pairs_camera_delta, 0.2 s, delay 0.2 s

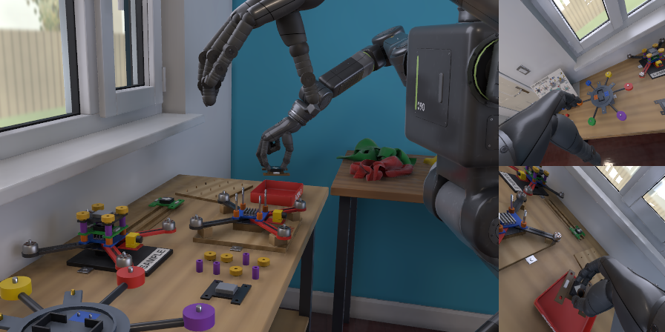R 72 -1 1442, -2 97 23, -100 -1 -3, 25, tips 15 26 124, 24 66 126, 7 67 125, -10 42 56, -22 41 51. L 14 -83 593, -2 97 23, 100 0 8, 96, tips 15 12 123, 21 -106 124, 4 -106 125, -13 -107 122, -28 -104 102. Camera 1194, 2 -97 -23

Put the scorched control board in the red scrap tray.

R: position x=+7 y=+29 z=+38 rotation rx=-0.1 ry=+14.3 rz=+3.3 grip=-15 thumb thumb_x=+2 thumb_y=+18 thumb_z=-5 index index_x=-2 index_y=-11 index_z=-3 middle middle_x=-1 middle_y=-7 middle_z=-3 ring ring_x=+0 ring_y=+0 ring_z=+0 little little_x=+0 little_y=+0 little_z=+0 | L: position x=+0 y=+0 z=+0 rotation rx=+0.1 ry=+0.0 rz=-0.1
